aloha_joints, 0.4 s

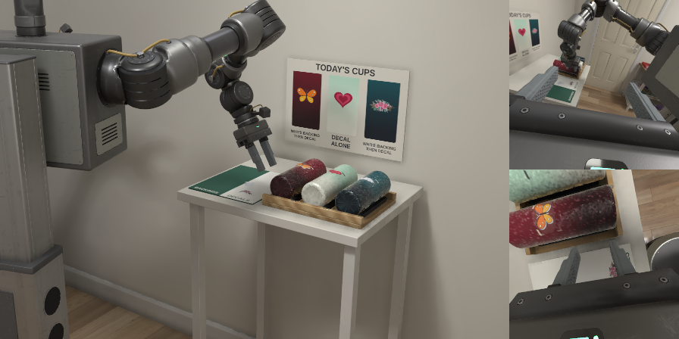R joints 109 28 -139 100 -78 7 81, 487 -419 86, -15 -47 -87, -95 30 0, 48. L joints 58 39 -34 106 -57 39 -111, 482 95 343, -20 -98 -7, -98 20 2, 110. Torso joints 774. Base. Camera -1192 -873 640, 91 27 -31, 28 -96 1
[1.012, 0.685, -0.594, 1.847, -0.990, 0.680, -1.944, 1.00, 1.907, 0.491, -2.424, 1.746, -1.369, 0.119, 1.421, 0.44, 0.774, 0.000, 0.000, 0.000]

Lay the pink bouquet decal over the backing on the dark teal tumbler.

[1.012, 0.684, -0.594, 1.848, -0.989, 0.678, -1.942, 1.00, 1.784, 0.406, -2.364, 1.745, -1.336, 0.083, 1.555, 0.44, 0.774, 0.000, 0.000, 0.000]
